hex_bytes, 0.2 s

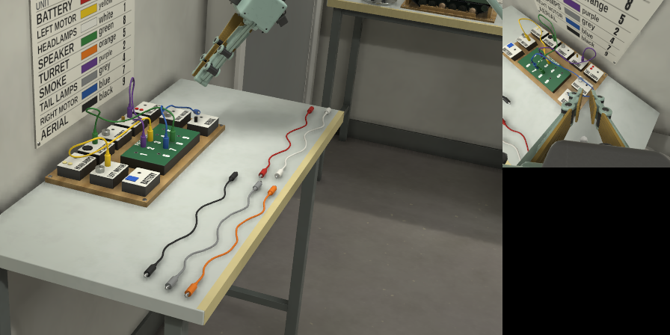R -57 665 1816, -55 83 -11, -21 -1 98, 19. Camera 1577, 3 44 90, 100 -8 0

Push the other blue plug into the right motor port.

75780E63E8BD5DB679DE9
